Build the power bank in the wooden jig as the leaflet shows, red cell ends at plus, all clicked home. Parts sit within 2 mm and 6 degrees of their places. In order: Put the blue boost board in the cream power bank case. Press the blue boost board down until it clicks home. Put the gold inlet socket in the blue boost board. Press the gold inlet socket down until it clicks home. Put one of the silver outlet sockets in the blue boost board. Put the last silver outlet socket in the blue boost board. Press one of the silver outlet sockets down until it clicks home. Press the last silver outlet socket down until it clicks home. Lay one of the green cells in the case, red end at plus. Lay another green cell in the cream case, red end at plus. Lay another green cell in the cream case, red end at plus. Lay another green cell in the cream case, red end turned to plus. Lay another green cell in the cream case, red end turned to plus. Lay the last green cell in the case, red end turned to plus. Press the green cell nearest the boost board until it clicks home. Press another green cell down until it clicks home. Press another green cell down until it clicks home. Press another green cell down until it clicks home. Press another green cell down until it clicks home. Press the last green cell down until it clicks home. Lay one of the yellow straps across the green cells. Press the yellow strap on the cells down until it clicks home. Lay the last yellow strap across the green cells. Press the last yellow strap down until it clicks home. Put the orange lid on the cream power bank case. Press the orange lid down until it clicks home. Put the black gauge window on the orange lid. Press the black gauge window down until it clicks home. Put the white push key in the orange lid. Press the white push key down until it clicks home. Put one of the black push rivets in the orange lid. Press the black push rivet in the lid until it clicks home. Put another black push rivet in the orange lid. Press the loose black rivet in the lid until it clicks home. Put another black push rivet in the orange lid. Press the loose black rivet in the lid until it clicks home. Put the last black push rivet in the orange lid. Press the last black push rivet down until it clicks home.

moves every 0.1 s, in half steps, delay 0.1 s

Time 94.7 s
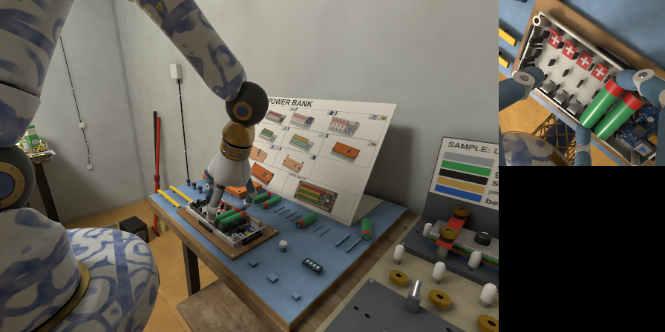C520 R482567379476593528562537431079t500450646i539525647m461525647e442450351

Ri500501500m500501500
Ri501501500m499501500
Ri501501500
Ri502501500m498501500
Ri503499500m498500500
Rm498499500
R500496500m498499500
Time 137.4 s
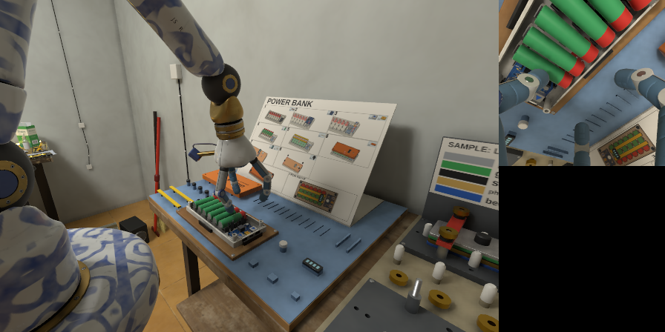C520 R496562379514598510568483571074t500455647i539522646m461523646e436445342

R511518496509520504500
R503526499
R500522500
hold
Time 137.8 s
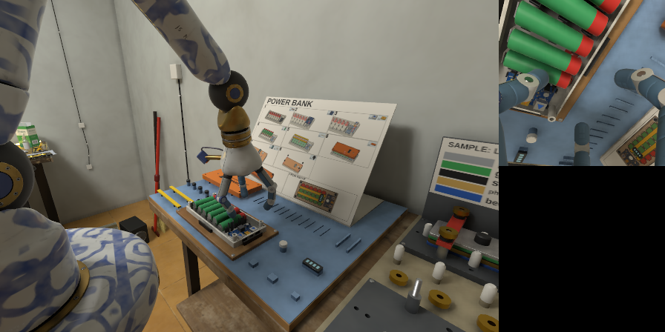C520 R497566379513598512575482564073t500456646i539522646m461523646e439446344

hold
Rt500498501
R502506501
R502496501t500497501
R501482503
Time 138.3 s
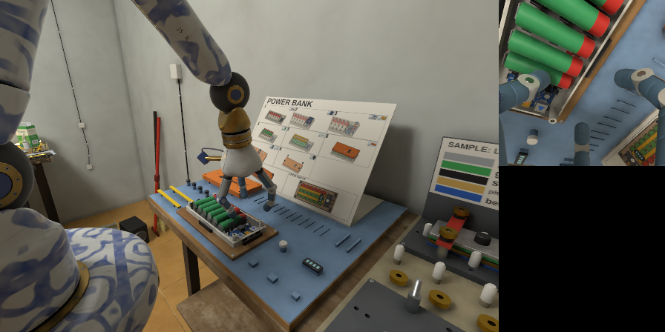C520 R497566379513599511575483564073t500456646i539522646m461523646e439446344

R491478509
R484482517t500501500
R483494519t500501500
R486504516
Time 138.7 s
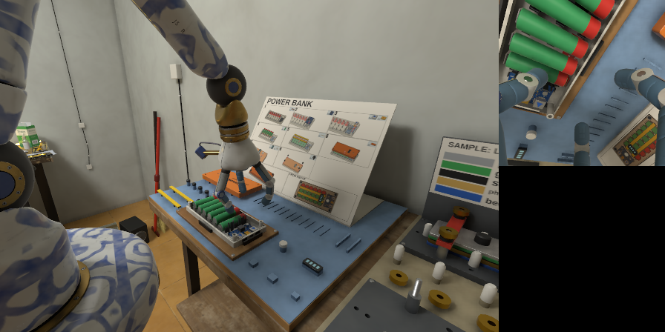C520 R495562381514598512574482564074t500454647i539522646m461523646e436445342

R491518509
R497526503
R501522498
hold
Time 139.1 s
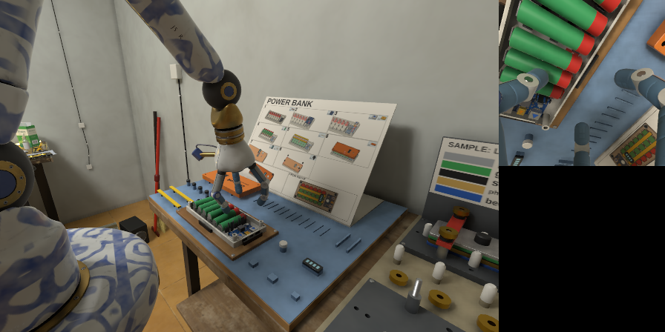C520 R493566383513598512574482564073t500456646i539522646m461523646e437446345

R502508501
Rt500498501
hold
R502496501t500497501
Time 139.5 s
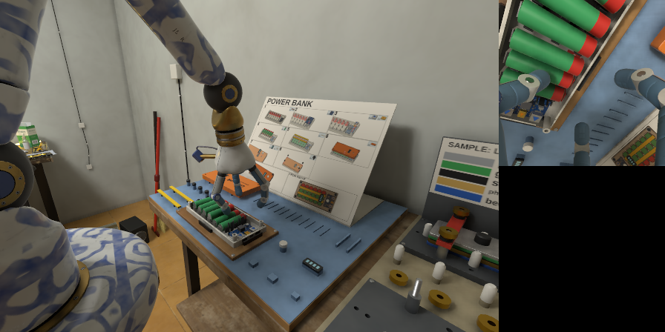C520 R493566383512599511575483564073t500456646i539522646m461523646e437446345

R501482503
R493478510
R484482517t500501500
R482494520
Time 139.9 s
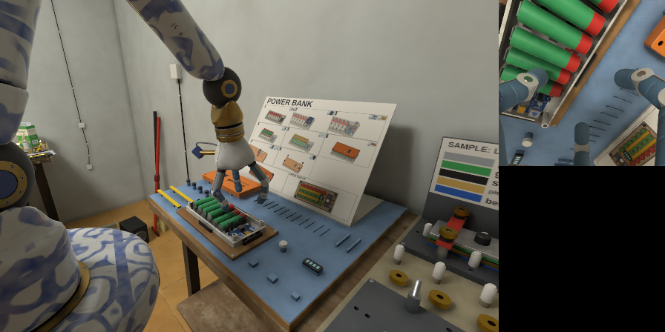C520 R492563384513598512574482564075t500454647i539522646m461523646e435445343

R486504516
R491518509
R497528503
R500522500
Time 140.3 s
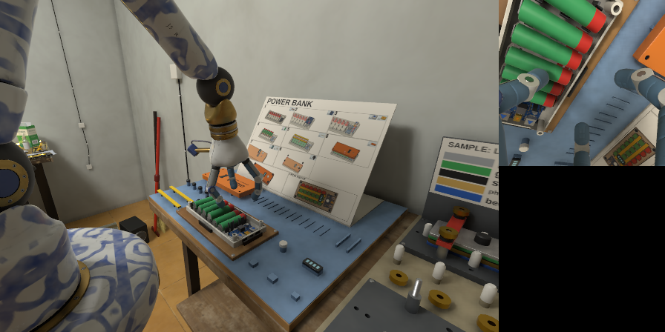C520 R490565387513598512574482564074t500455647i539522646m461523646e435446345

hold
hold
R502494501t500498500
R501482503t500498501
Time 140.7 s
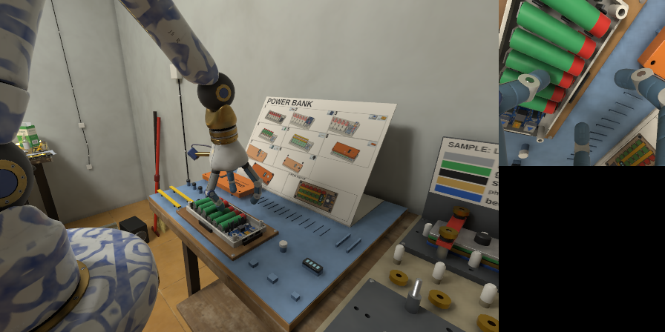C520 R490566387513599511574483565073t500456646i539522646m461523646e435446346

R491478509
R483484519
R484496521
R488506517
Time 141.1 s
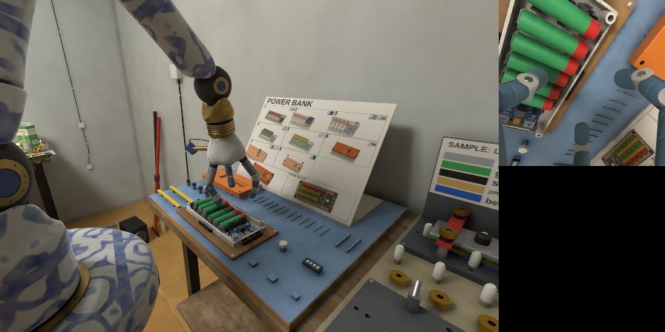C520 R487562390514598512574482564074t500454647i539522646m461523646e433446345

R492518508
R497526501
R500520500
hold
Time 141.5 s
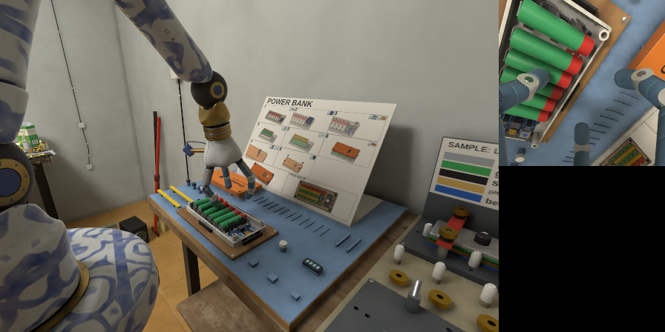C520 R486566391513598512574482564073t500456646i539522646m461523646e433447347

R502508501t500499500
R502508501501500498500
R502506501t500498500
R502492501t500498501
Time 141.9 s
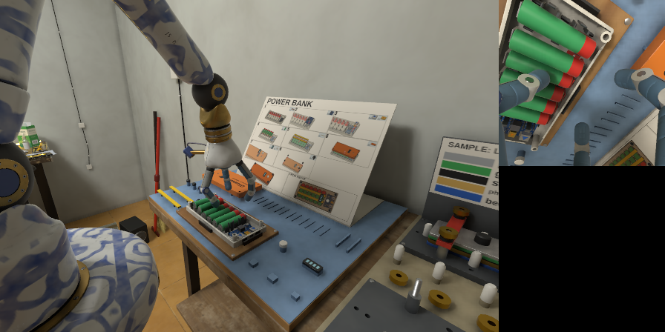C520 R486566391513599511574483565073t500456646i539522646m461523646e434447348

R501480503
R491478509e482494492
R483484519
R482496520t500501500
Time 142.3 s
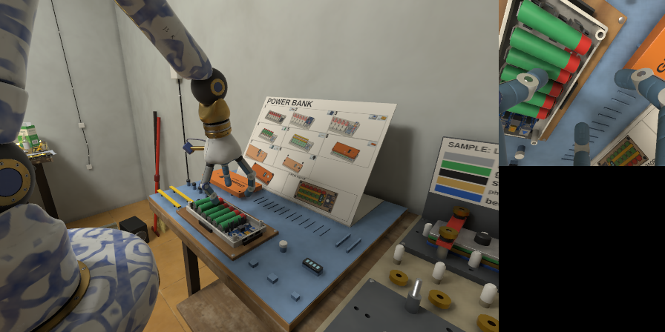C520 R485563393513598512574482565074t500454647i539522646m461523646e431446346

R487508514
R492520508
R498526504
R500520500
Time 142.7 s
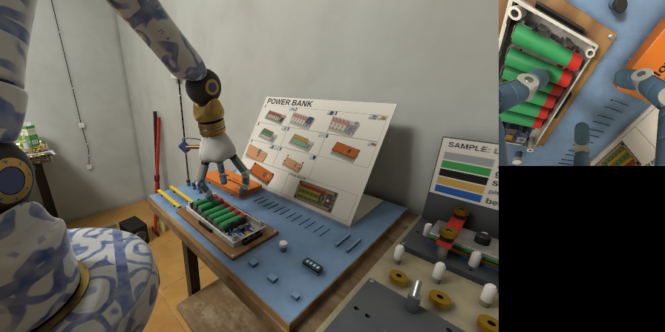C520 R482564396514598512574482564074t500454647i539522646m461523646e430447348

hold
R502508501501500498500
hold
R502506501t500498501
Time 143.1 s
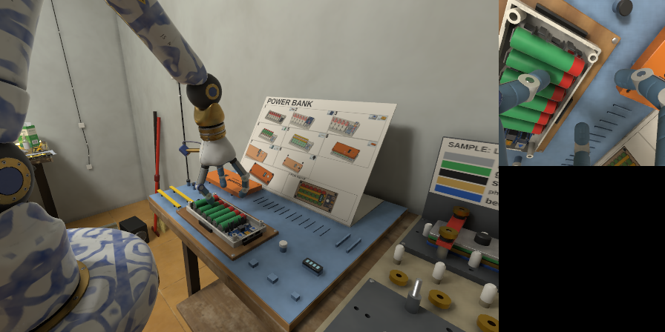C520 R482566395513599511574483565073t500456646i539522646m461523646e431448350

R502494501
R501480503
R491478509
R483484519
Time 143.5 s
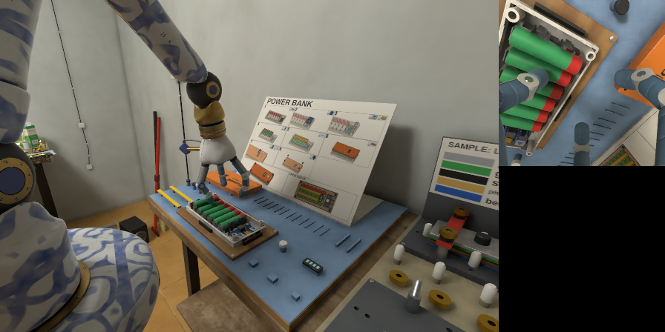C520 R482564396513598511574482565074t500454647i539522646m461523646e430447348

R482496520
R486508516
R494520508
R499526502
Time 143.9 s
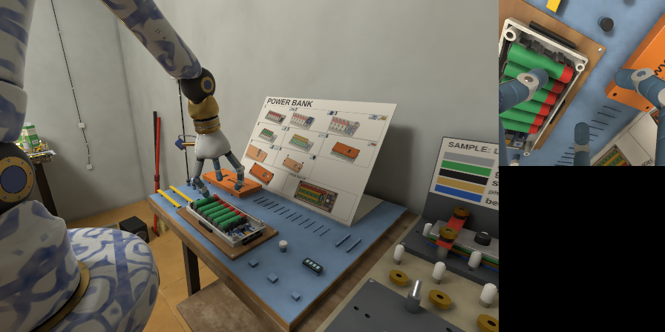C520 R479564400514598512574482565074t500454647i539522646m461523646e428448350

R500520500t500501499
hold
hold
Rt500500501
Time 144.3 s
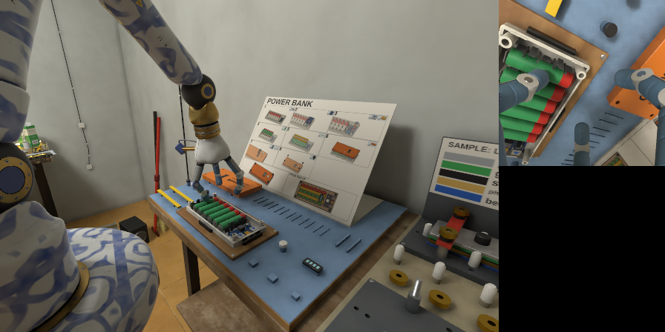C520 R479566400513598511574483565074t500455646i539522646m461523646e429448351

R502504501
R502492501
R499480502t500504497i497498497m502499498
R488480501500500500500t500509492i492495490m507496492
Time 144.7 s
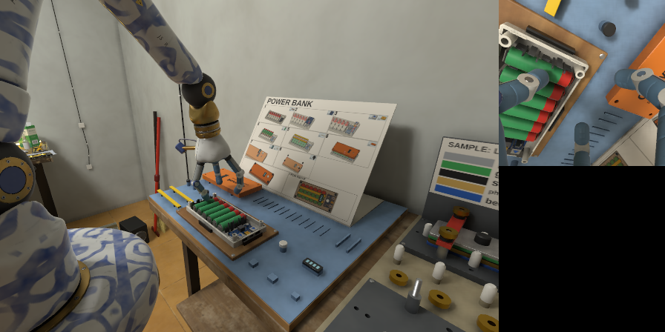C520 R479564400513598511574482565072t500456646i538522646m461522646e428448350

R476488505499500502500t500512488i489494487m511493487
R464500508497500503500t500511489i490494489m510494488
R452508509496500505500t500509493i491495494m509494493
R444512512495500506500i491495498m509495497
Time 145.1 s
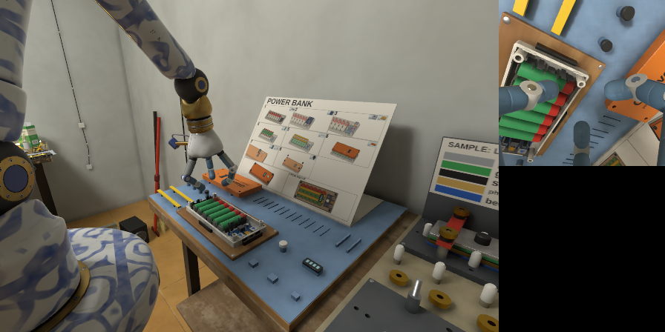C520 R471564401511599510574485565044t500470633i526515633m473515633e425447349

R442514513495500506500i495497499m505497499
R440514513495500506500t500502500i496498500m505498500
R440514513495500506500t500505500i497498500m504498500
R440514513495500506500t500507500
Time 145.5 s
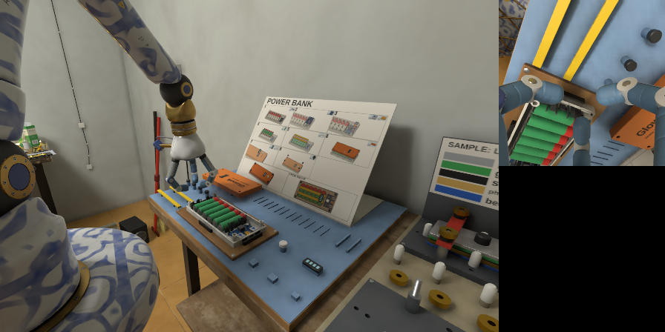C520 R458567404507600506575491565032t500474633i520511633m480512633e421448351

R442514512495500506500t500508496i492496495m507496495
R448512509495500506500t500501500i499499500m501499500
R455512508496500505500t500502499i496498498m504497498e481508513
R464512508498500505500t500509496i487493492m513492492e484508512
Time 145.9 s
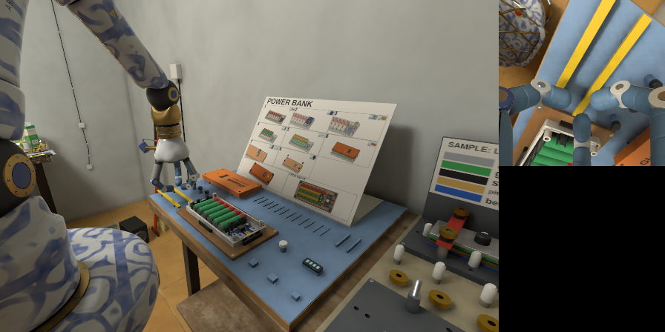C520 R447570406503600502575496566022t500479632i516509631m484509631e417450354

R471510507498500504500t500501500i499499500m502499500
R482510505498500504500t500498502i505503503m496503503
R490510502
R496506500
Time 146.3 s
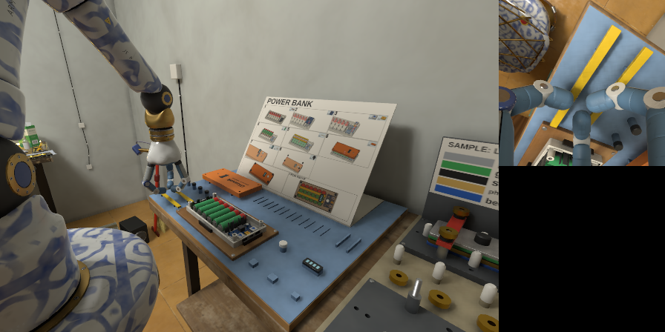C520 R442572407501600500575499566020t500480632i515509631m485509631e416451356

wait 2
Rm499500500
R500502500
R500510500
R501518498
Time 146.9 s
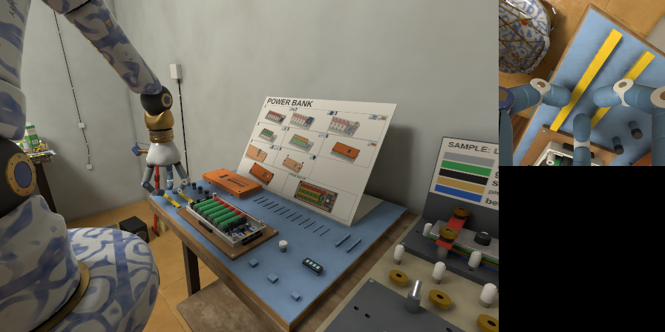C520 R442573407501600501575499566025t500479633i518510632m482510632e416452357

R503520499
R500520500
R500512500
hold
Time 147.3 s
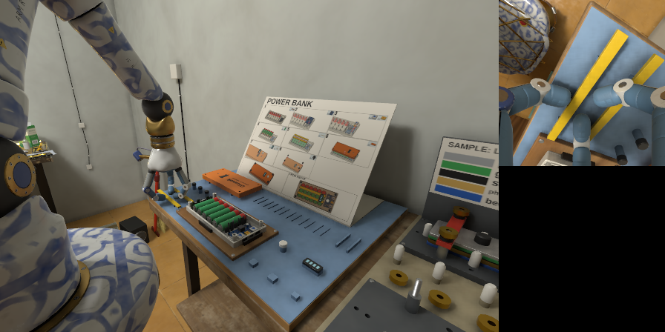C520 R442577407501600500575499566025t500479633i518510632m482510632e416453359

hold
Rt500503500i498499500m502499500
Rt500505500i496498500m504498500
Rt500505500
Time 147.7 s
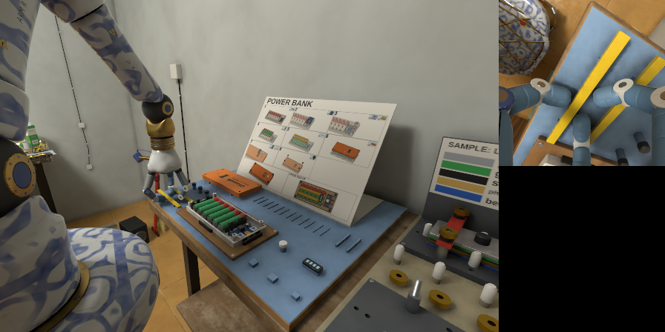C520 R442577407501600501575499566023t500481633i517510632m483510632e416453359

Rt500504500i496497500m504498500
Rt500504500i496497500m504498500
Rt500500499i498499499m502499499
Rt500501498i498499498m502498498
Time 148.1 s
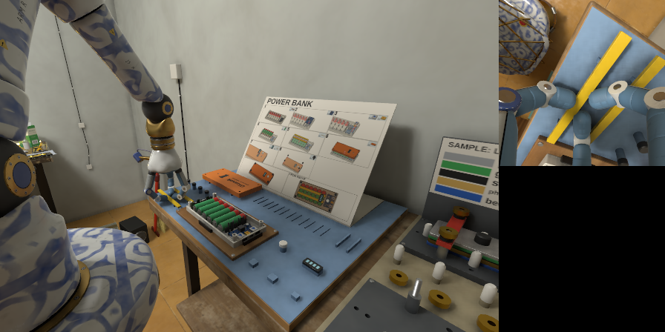C520 R442577407501600501575499566015t500485633i514508633m487508633e416453359

Rt500503498i496498497m503497497
Rm503498498
hold
Ri498497499m502498499
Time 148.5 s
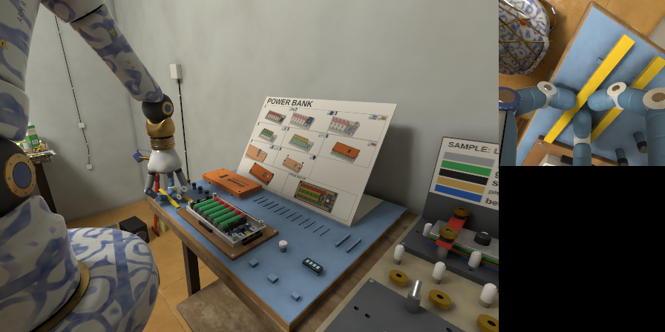C520 R442577407501600501575499566012t500486632i512508632m489508631e416453359

hold
R500494500
R500488500
R501472498
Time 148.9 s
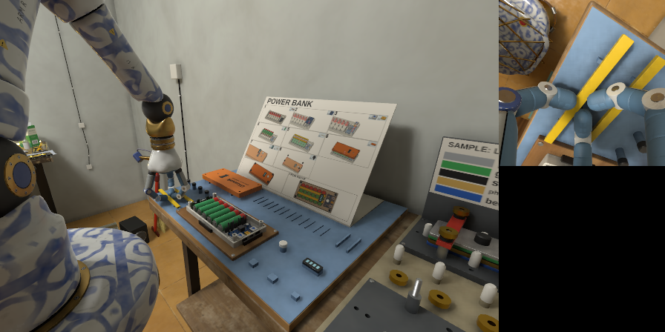C520 R442577407501600501575499566012t500486632i512508632m489508632e416453359

R507458494
R532458482
R563466467
R586480455
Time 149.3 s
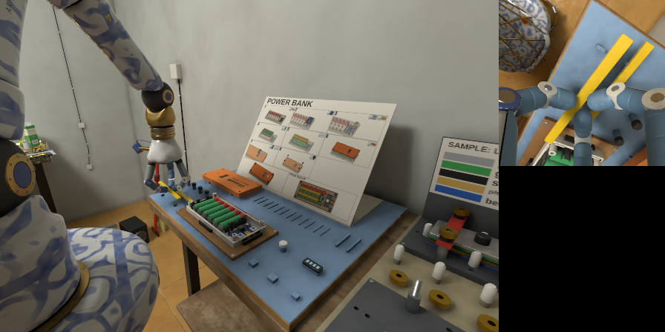C520 R447568405501600501575499566012t500486632i512508632m489508632e419449352

R595492448
R599500445
R598500447
R589500452500502500500
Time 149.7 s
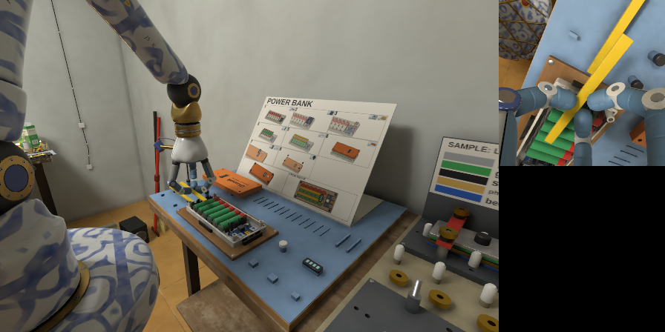C520 R467567393500600501575499566012t500486632i512508632m489508632e429447349

R576500457e527506503
R553506469e517508510
R531512483i498497498m500497499e515506511
R516510494
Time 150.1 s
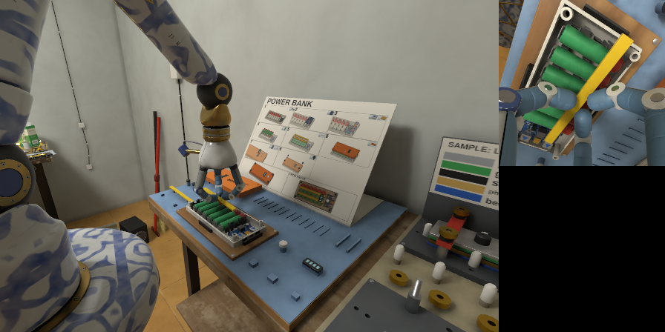C520 R482567385500600501576499565012t500486632i512508632m489508632e434449351

hold
hold
hold
hold
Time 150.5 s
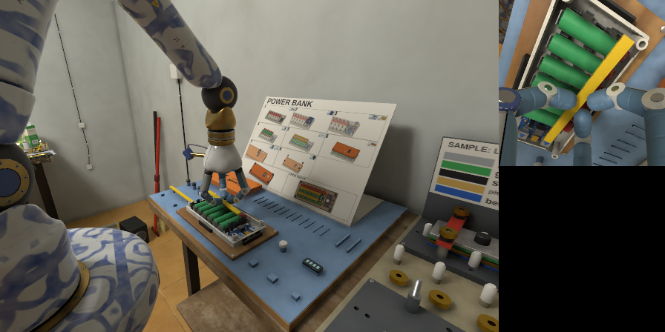C520 R483568385500600501576499565012t500485633i512508632m489507632e435449351

R498502499499494497500
R499506497499488497500
R500508500
R500510500
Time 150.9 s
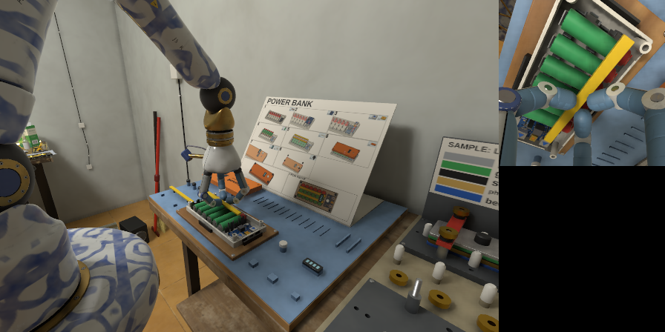C520 R483569385501600500572499569012t500485633i512508632m489507632e435449352

R500510500
R501508498
hold
R500500500500498500500
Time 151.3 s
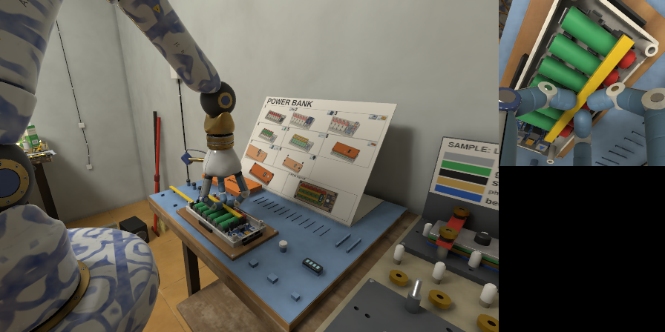C520 R483571385501600500572499569011t500486632i512508632m489507632e435450353

R500500500500500500500
R500500500
hold
hold
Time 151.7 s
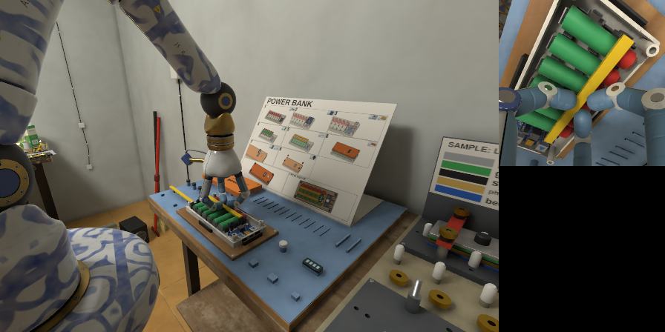C520 R483571385501600500572499569011t500486632i512508632m489507632e435450353

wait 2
Rt500502499i499498499m500498500
R500500500500498500500t500501500i500499500m500499500
Rt500499500i501500500m499500500
Rt500498500i501501500m499501500
Rt500498500i502501500m498501500
Rt500497500i503501500m497502500
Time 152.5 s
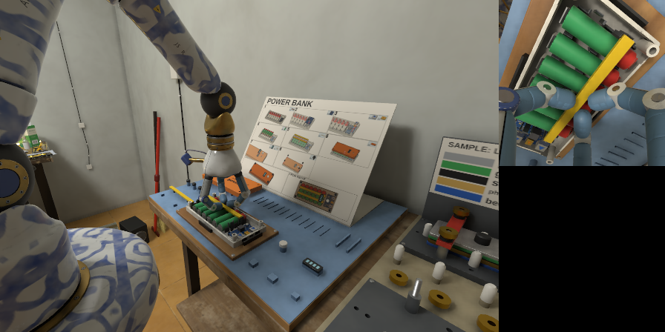C520 R483571385501600500572499570014t500484632i512509632m488508632e435450353

Ri503501500
Rt500499500
hold
Ri501500500m499500500
Rm499500501
hold
Rt500499500m499500501
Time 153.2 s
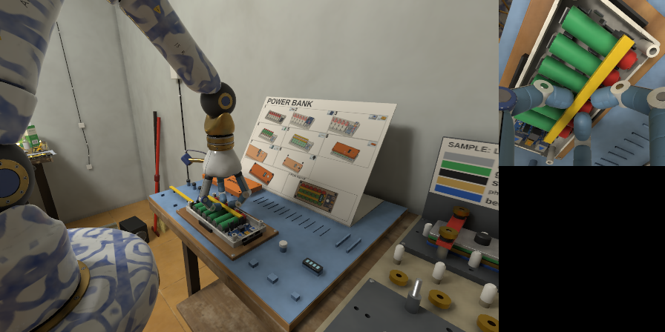C520 R483571385501600500572499570020t500482632i515509632m485509633e435450353

R500498500
R500492500
R500486500t500503500i498498500m502498500
R498488499t500505500i496497500m504497500
hold
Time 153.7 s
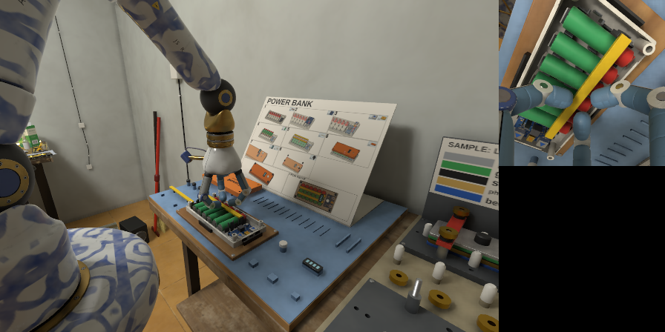C520 R483569385501600500572499570016t500484632i514508633m486508633e435449351

R499500497t500504500i496498500m505497500
R499500497t500504500i496498500m505498500
Rt500504500i496498500m505498500
R499500497t500504500i496497500m505497500
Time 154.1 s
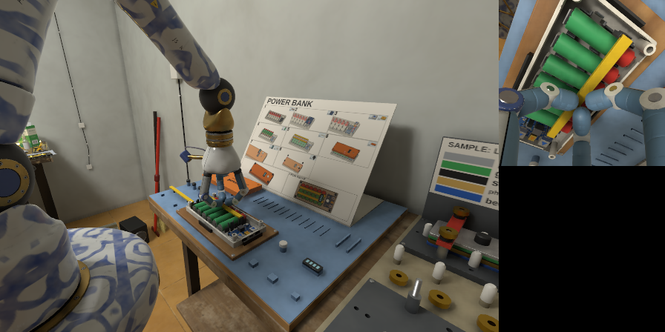C520 R482569384501600500572499570005t500489632i510506633m491505633e435449351

Rt500504500i496497500m504497500
R498502499t500504500i496497500m504497500
R500510500t500505500i496498499
R500518500t500502498i497499497m504498497
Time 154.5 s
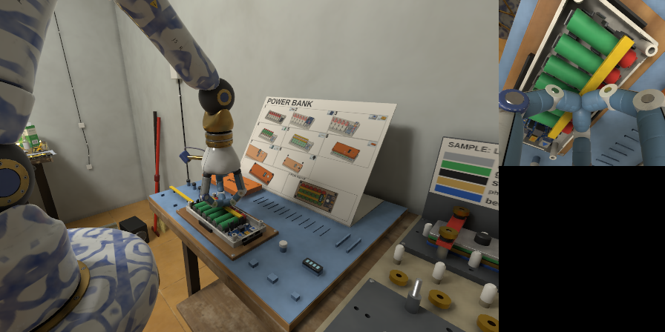C520 R482570384502600500572499570000t500492633i507503634m494503634e435449351

R499518497t500503498i495498497m505497497
R498516499499500502500t500506496i490495493m510494493
Rt500516488i478488481m521488480
Rt500523479i470484466m529484465
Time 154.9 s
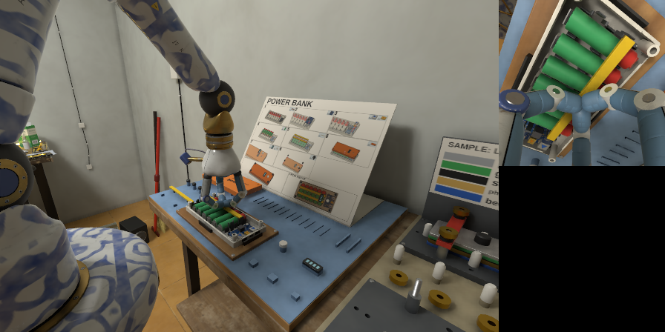C520 R482571384501600501572499569000t500494631i506503632m495503632e435449352

R498510499t500523479i471484465m529483464
R498500499t500516486i477487476m523486475
R495492502t500505496i490495492m510494492
R479486517t500493501i505503500m494503500
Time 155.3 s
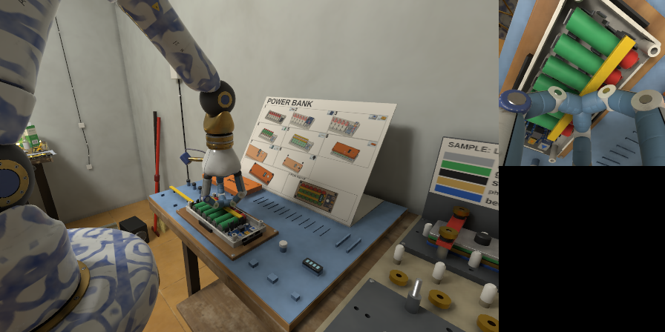C520 R482570384501600500572499569000t500494631i506503631m495503632e435449352

R460484535500502500500t500496501i503502501m496502501
R438492556500504500500t500492502i507505501m492504501
R421500570500504500500t500497501i503502501m497502501
R413504577500504500500t500492501i507504501m493504501
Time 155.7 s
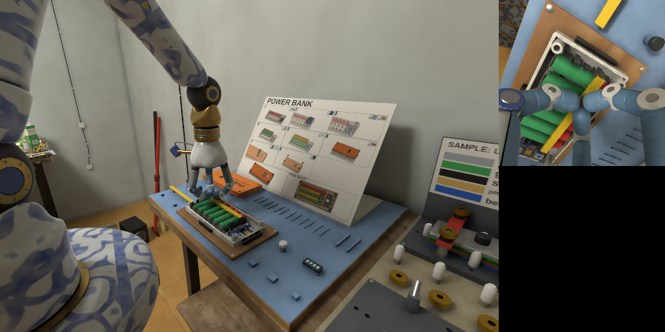C520 R470568395501600500573499568010t500487633i511506632m489506633e428449353

R413504577t500493500i507504500m493504500
R420504572502502501500e457518529
R431506561502502501500
R453516541m499501500
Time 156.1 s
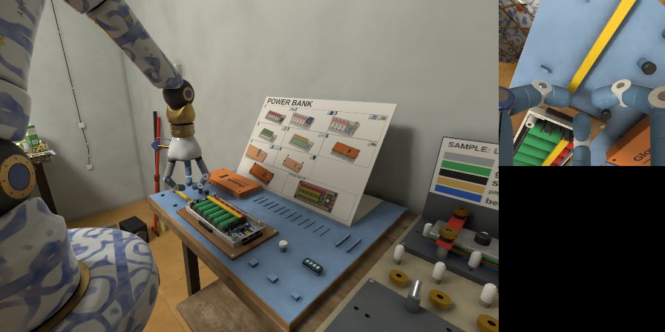C520 R452569411501600500575499566024t500480633i517510632m483510633e419453359

R476522520502502501500
R492516508
hold
R500500500
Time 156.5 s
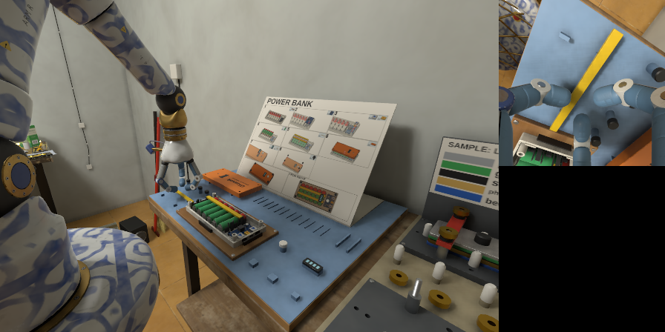C520 R449573414501600500575499566025t500480633i518510632m482510633e418455362

hold
R501498498
R509498489
R517498481
R513500486
